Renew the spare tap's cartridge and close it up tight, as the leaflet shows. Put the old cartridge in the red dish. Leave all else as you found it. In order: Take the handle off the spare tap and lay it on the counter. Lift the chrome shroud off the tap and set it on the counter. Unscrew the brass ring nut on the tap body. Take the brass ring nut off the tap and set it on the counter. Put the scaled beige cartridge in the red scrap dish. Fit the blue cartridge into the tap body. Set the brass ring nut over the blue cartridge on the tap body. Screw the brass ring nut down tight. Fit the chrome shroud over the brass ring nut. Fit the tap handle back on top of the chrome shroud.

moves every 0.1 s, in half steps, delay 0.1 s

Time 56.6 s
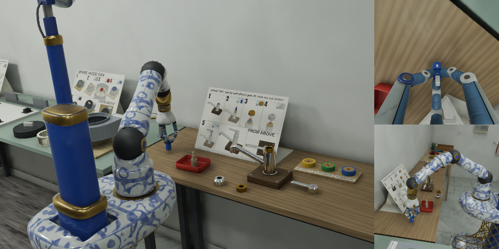C519 R460695754500600501561499580012t500487646i514508646m489506647e459597682

R557434450521482493500t500512494i485491491m516491490
R564436442528478488500
R567436437531478485500i486492492m515492491
R570436437528480483500
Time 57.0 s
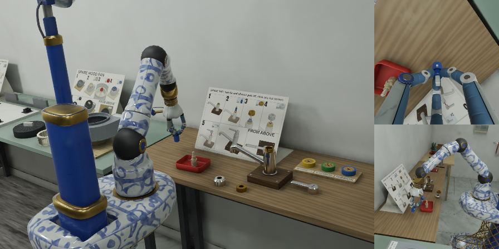C519 R472682745505598519549481585012t500487646i514508646m489506647e463579667

R568438438520480483500t500511494
R568442438511480483500
R571446438501480484500t500512494i485491491m516491490
R574450438494482486500t500514492i483490489m518490488
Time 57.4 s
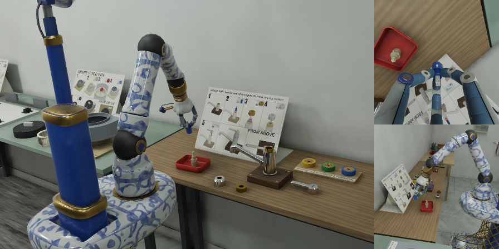C519 R487670732513593533533464587012t500487646i514508646m489506647e463566647

R575456437490482487500t500515492i481489488m520489487
R580462435488480486500t500516491i480488487m521488486
R581470434488480486500
R582478432490482487500
